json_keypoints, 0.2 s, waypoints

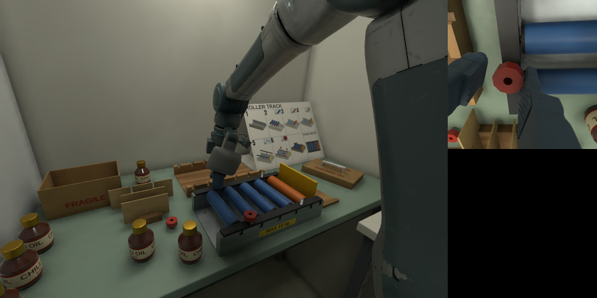R 520 -26 76, 6 11 -99, -93 36 -1, 38. Base. Camera 60 212 377, 82 -46 -34, -48 -88 3
{"arm": {"points": [513.3, -38.5, 195.0, 547.0, -36.1, 76.3, 492.9, -15.3, 75.5]}, "base": [0.0, 0.0, 0.000]}

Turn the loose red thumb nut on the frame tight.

{"arm": {"points": [516.7, -36.6, 196.0, 546.2, -32.0, 76.2, 488.5, -38.2, 75.8]}, "base": [-0.2, 0.0, 0.000]}
